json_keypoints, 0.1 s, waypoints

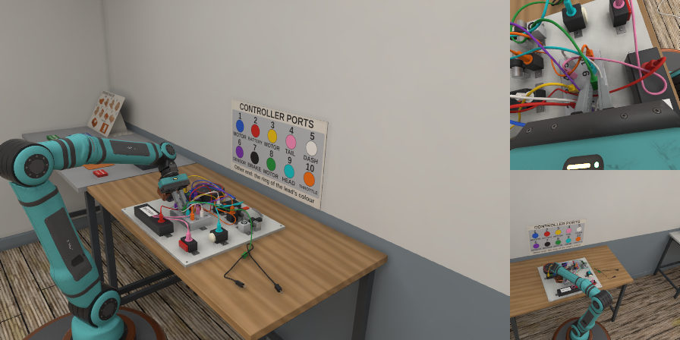R 411 -77 78, -10 -64 -76, -99 16 0, 12. Base. Camera -463 -1189 725, 72 61 -33, 66 -75 3
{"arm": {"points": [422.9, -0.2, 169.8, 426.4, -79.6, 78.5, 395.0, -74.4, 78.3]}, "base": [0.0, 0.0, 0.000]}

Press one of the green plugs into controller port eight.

{"arm": {"points": [422.7, -0.4, 161.8, 420.4, -78.4, 70.1, 400.4, -75.2, 70.0]}, "base": [-0.5, -0.7, 0.000]}
